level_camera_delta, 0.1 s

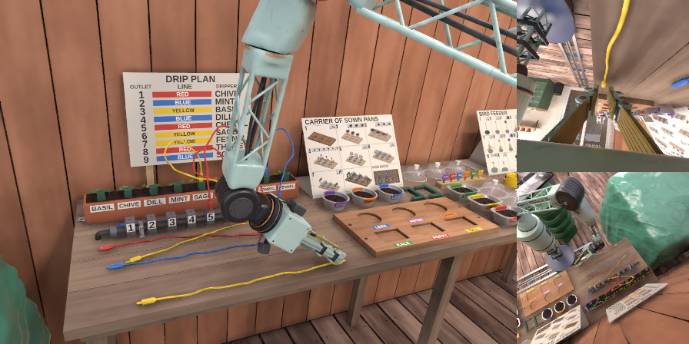R 230 560 824, 76 58 29, -36 0 93, 24. Base. Camera 602, 2 38 92, 100 -6 0

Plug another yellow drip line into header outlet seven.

R504512501500500500500 B500500500
